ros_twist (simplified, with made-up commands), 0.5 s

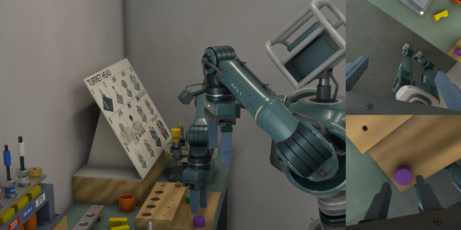R 361 69 1048, 0 1 -100, -35 -94 0, 41. L 279 320 1294, -1 0 -100, 34 -94 0, 110. Base. Camera 152 1551 1670, 18 -96 -23, -98 -18 -1

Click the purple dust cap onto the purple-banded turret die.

right_twist: {linear: {x: 0.001, y: 0.000, z: -0.065}, angular: {x: 0.00, y: 0.00, z: 0.02}}
right_gripper: {position: 0.041}
left_twist: {linear: {x: 0.000, y: 0.000, z: 0.000}, angular: {x: 0.00, y: 0.00, z: 0.00}}
left_gripper: {position: 0.110}
cmd_vel: {linear: {x: 0.000, y: 0.000}, angular: {z: 0.000}}
